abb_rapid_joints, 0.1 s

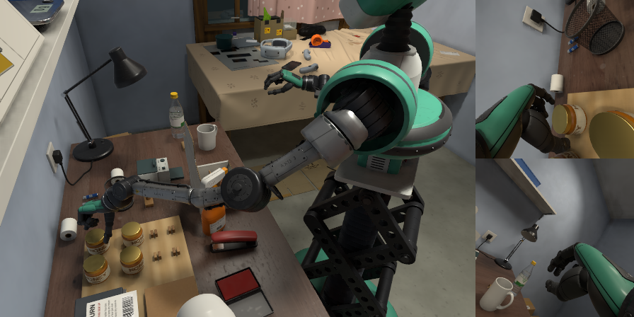R joints -31 54 12 119 12 12 38, 467 -286 265, 75 34 -57, 51 24 82, 13, tips 15 33 124, 24 61 125, 7 61 125, -10 40 66, -22 39 59. L joints 44 36 -28 45 27 -37 -8, 635 510 80, 6 40 -91, -100 4 -5, 48, tips 15 -3 124, 15 -89 125, 6 -43 74, -10 -40 66, -21 -39 59. Torso joints 312. Base. Camera -51 871 821, 40 -70 -58, -87 -50 0
T_ROB_R: MoveAbsJ [-30.9,54.0,12.0,119.0,12.2,12.4,38.1], vmax, fine, tool0;
T_ROB_R: g_MoveTo 13.2;
T_ROB_R: Set_thumb [15.2,32.6,124.3];
T_ROB_R: Set_index [24.1,60.8,125.1];
T_ROB_R: Set_middle [6.6,60.7,125.1];
T_ROB_R: Set_ring [-10.0,40.3,65.8];
T_ROB_R: Set_little [-21.6,39.4,59.5];
T_ROB_L: MoveAbsJ [44.2,36.0,-27.8,45.1,26.5,-37.3,-8.3], vmax, fine, tool0;
T_ROB_L: g_MoveTo 48.0;
T_ROB_L: Set_thumb [15.0,-3.3,124.3];
T_ROB_L: Set_index [15.3,-89.0,125.4];
T_ROB_L: Set_middle [5.8,-43.4,74.4];
T_ROB_L: Set_ring [-9.8,-39.8,66.3];
T_ROB_L: Set_little [-21.4,-38.8,59.3];
Set_torso [312.4];
Set_base [0.0,0.0,0.0];

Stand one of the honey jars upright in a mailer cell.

T_ROB_R: g_MoveTo 13.4;
T_ROB_R: Set_thumb [15.2,32.7,124.3];
T_ROB_R: Set_index [24.1,60.9,125.1];
T_ROB_R: Set_middle [6.6,60.8,125.1];
T_ROB_R: Set_ring [-10.1,40.1,65.5];
T_ROB_R: Set_little [-20.9,39.3,58.7];
T_ROB_L: MoveAbsJ [44.5,35.4,-27.9,43.6,26.4,-36.2,-8.6], vmax, fine, tool0;
T_ROB_L: g_MoveTo 44.5;
T_ROB_L: Set_thumb [15.1,-6.7,124.4];
T_ROB_L: Set_index [15.3,-86.3,125.5];
T_ROB_L: Set_middle [6.8,-43.4,74.4];
T_ROB_L: Set_ring [-9.9,-39.9,66.4];
T_ROB_L: Set_little [-21.2,-38.7,59.3];
Set_base [0.1,-0.1,0.0];
